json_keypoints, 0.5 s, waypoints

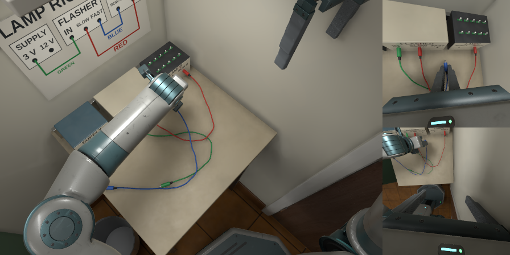R 458 -249 440, 0 0 -100, 0 -100 0, 128. L 703 -58 76, 39 -21 -89, 23 -92 32, 11. Base. Camera 285 141 813, 37 -25 -90, -56 -83 1
{"right": {"points": [458.6, -248.9, 559.7, 458.4, -175.3, 439.5, 458.5, -323.0, 439.8]}, "left": {"points": [655.4, -32.2, 183.5, 706.1, -72.0, 81.1, 699.1, -43.7, 71.3]}, "base": [0.0, 0.0, 0.000]}

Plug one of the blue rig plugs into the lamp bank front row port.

{"right": {"points": [458.6, -249.8, 559.6, 458.5, -175.9, 439.5, 458.6, -323.9, 439.7]}, "left": {"points": [704.2, -78.7, 148.3, 755.7, -126.1, 50.3, 751.9, -108.0, 41.6]}, "base": [0.2, 0.0, 0.000]}
